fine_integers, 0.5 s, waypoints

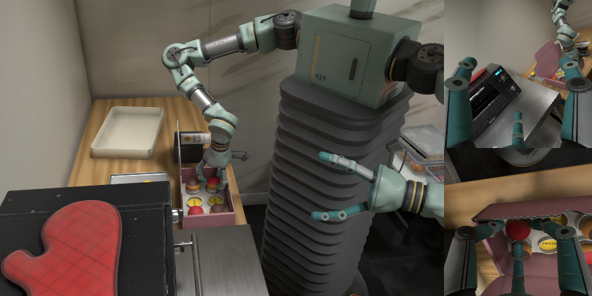R 321 -258 50, 0 -16 -99, 96 27 -4, 51, tips 0 -34 146, 29 16 147, -28 17 147. L 453 200 388, 34 -94 -7, -94 -33 -4, 142, tips 0 82 147, 71 -41 147, -71 -41 147. Base. Camera 1061 483 870, -60 -58 -55, -70 71 3
32072,-25823,4952,18375,24249,-1905,5072,0,-3409,14636,2893,1602,14651,-2810,1713,14678,45313,20026,38830,15033,-11059,14424,14210,0,8201,14656,7109,-4106,14652,-7110,-4105,14652,0,0,0

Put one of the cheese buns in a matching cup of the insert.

35558,-25911,25255,18780,24992,-2348,5284,0,-3358,14630,2991,1702,14651,-2956,1711,14678,45304,20021,38835,15032,-11068,14432,14210,0,8202,14656,7110,-4106,14652,-7110,-4105,14652,-7,12,0
